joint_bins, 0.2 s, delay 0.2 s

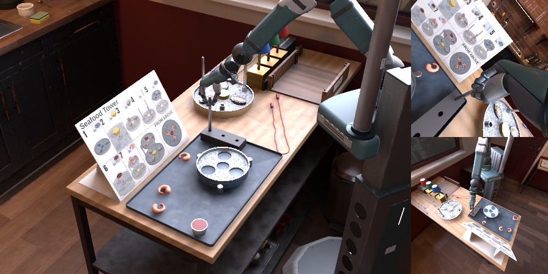R joints -50 35 107 1 0, 428 458 1022, 0 0 -100, 65 76 0, 3, tips 15 37 124, 25 53 126, 6 56 125. Torso joints 744. Base. Camera -990 1106 2016, 73 -33 -60, -41 -91 -1

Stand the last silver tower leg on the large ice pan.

135 122 127 135 128 0 128 128 128 128 128 128 128 128 128 128 128 128 128
